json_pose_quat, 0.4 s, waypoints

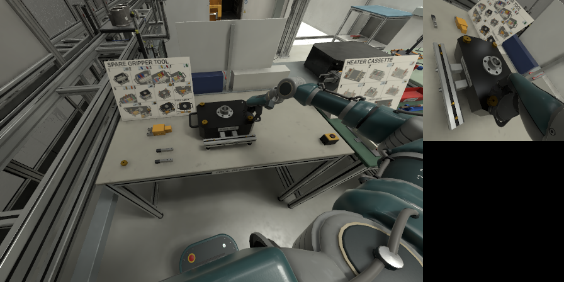R 552 -349 954, 0 2 -100, 86 51 1, 9, tips 8 30 124, 21 62 126, 7 45 70, -10 42 62, -22 40 56. Base. Head -17 52. Camera 124 -27 1422, 59 -18 -79, -29 -96 0
{"arm": {"position": [0.552, -0.349, 0.954], "rotation": [0.006, -0.493, -0.870, -0.010], "gripper": 0.009, "thumb": [0.008, 0.030, 0.124], "index": [0.021, 0.062, 0.126], "middle": [0.007, 0.045, 0.070], "ring": [-0.010, 0.042, 0.062], "little": [-0.022, 0.040, 0.056]}, "base": [0.000, 0.000, 0.000], "head": [-0.295, 0.908]}

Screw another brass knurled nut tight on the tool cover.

{"arm": {"position": [0.553, -0.350, 0.954], "rotation": [0.006, -0.494, -0.869, -0.011], "gripper": 0.000, "thumb": [0.014, 0.027, 0.124], "index": [0.015, 0.065, 0.125], "ring": [-0.010, 0.042, 0.063], "little": [-0.021, 0.040, 0.055]}}
